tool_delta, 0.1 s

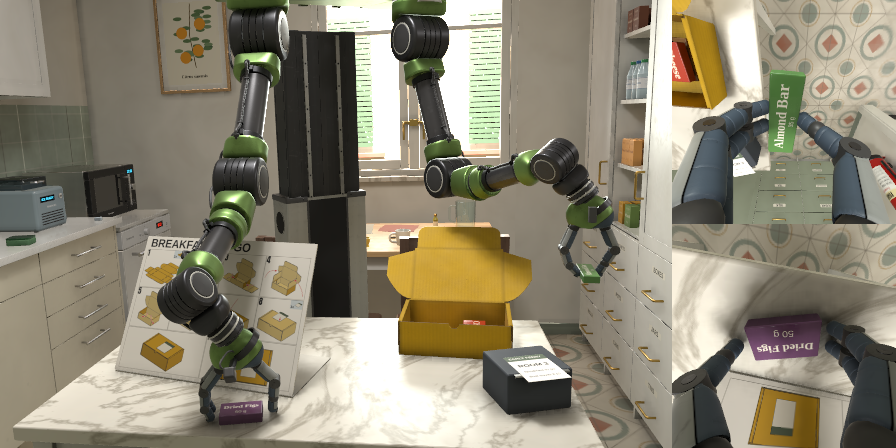R -186 501 976, -1 99 15, -100 0 -10, 91, tips 0 -55 145, 12 54 147, -12 54 147. L 510 333 1196, -2 100 -5, 97 0 -24, 27, tips 0 22 146, 12 -22 146, -12 -22 146. Base. Camera 1381, -1 18 98, 100 4 0

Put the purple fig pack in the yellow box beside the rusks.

R501500500500500500499t500500500i500500500m500500500 L500500500500500500485t500485494i500509498m500512496 B500500500
